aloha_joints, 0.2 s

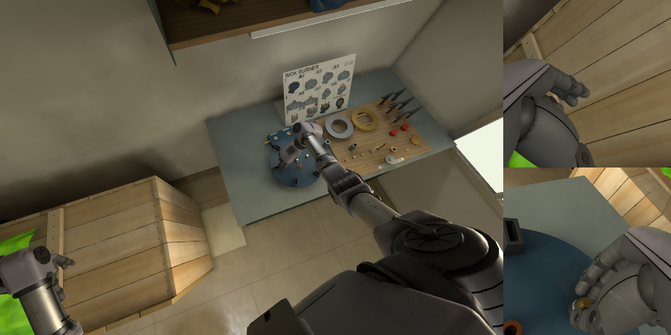R joints 19 22 56 57 -89 -111, 420 -376 62, 1 0 -100, -7 100 0, 14, tips 15 33 124, 22 61 125, 5 61 125, -11 40 66, -27 38 59. L joints 12 37 99 23 -105 0, 410 524 292, -54 22 -81, -84 -13 52, 96, tips 15 12 123, 26 -105 124, 5 -106 125, -16 -106 122, -40 -102 103. Torso joints 786. Base. Camera 208 -29 943, 31 -19 -93, -53 -85 0
[0.208, 0.652, 1.721, 0.405, -1.834, 0.004, 1.00, 0.015, 0.012, 0.123, 0.026, -0.105, 0.124, 0.005, -0.106, 0.125, -0.016, -0.106, 0.122, -0.040, -0.102, 0.103, 0.332, 0.392, 0.976, 0.995, -1.551, -1.941, 0.14, 0.015, 0.033, 0.124, 0.022, 0.061, 0.125, 0.005, 0.061, 0.125, -0.011, 0.040, 0.066, -0.027, 0.038, 0.059, 0.786, 0.000, 0.000, 0.000]

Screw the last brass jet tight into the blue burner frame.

[0.207, 0.654, 1.721, 0.409, -1.833, 0.006, 1.00, 0.015, 0.012, 0.123, 0.026, -0.105, 0.124, 0.005, -0.106, 0.125, -0.016, -0.106, 0.122, -0.040, -0.102, 0.103, 0.537, 0.310, 0.669, 0.739, -1.698, -2.374, 0.07, 0.015, 0.036, 0.124, 0.022, 0.058, 0.125, 0.005, 0.057, 0.125, -0.011, 0.040, 0.066, -0.027, 0.038, 0.059, 0.786, 0.000, 0.000, 0.000]
